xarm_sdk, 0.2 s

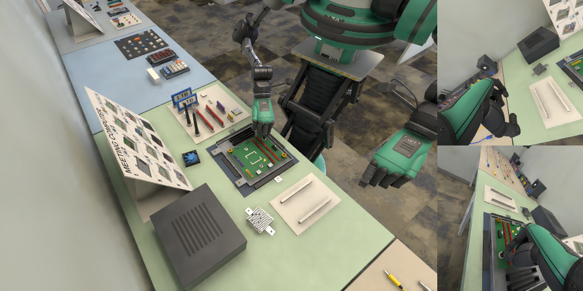R 351 -15 43, 8 7 -99, 66 75 11, 0, tips 15 40 125, 17 52 126, 6 43 74, -10 41 66, -21 39 60. L 414 329 214, 0 -1 -100, -100 2 -1, 24, tips 17 -20 107, 16 -74 108, 6 -44 74, -10 -40 66, -21 -39 59. Base. Camera 846 295 703, -39 -47 -79, -72 69 -5
right.set_servo_cartesian([350.8, -15.5, 43.2, 173.8, 0.9, 138.7])
right.set_gripper_position(0)
right.move_thumb(15.1, 39.8, 124.8)
right.move_index(16.7, 52.4, 125.7)
right.move_middle(5.8, 43.3, 74.2)
right.move_ring(-10.1, 40.5, 66.0)
right.move_little(-21.3, 38.8, 59.5)
left.set_servo_cartesian([414.5, 329.1, 214.1, -179.7, -0.3, -91.1])
left.set_gripper_position(216)
left.move_thumb(16.5, -19.6, 106.7)
left.move_index(16.4, -74.5, 107.7)
left.move_middle(6.2, -43.6, 73.9)
left.move_ring(-9.9, -40.4, 65.8)
left.move_little(-21.4, -39.3, 59.3)
base.move(0.0, 0.0, 0.0)

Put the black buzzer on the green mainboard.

right.set_servo_cartesian([350.0, -15.8, 38.9, 173.8, 0.9, 138.7])
right.move_thumb(17.1, 58.7, 116.8)
right.move_index(19.7, 32.4, 117.7)
right.move_middle(6.8, 43.3, 71.2)
right.move_ring(-10.1, 40.5, 63.0)
right.move_little(-21.3, 39.8, 57.5)
left.set_servo_cartesian([414.1, 328.8, 214.4, -179.7, -0.3, -91.1])
left.set_gripper_position(218)
left.move_thumb(16.8, -19.4, 106.7)
left.move_index(16.4, -74.3, 107.6)
left.move_middle(6.2, -43.7, 73.9)
left.move_little(-21.2, -39.3, 59.4)
base.move(0.0, 0.1, 0.0)
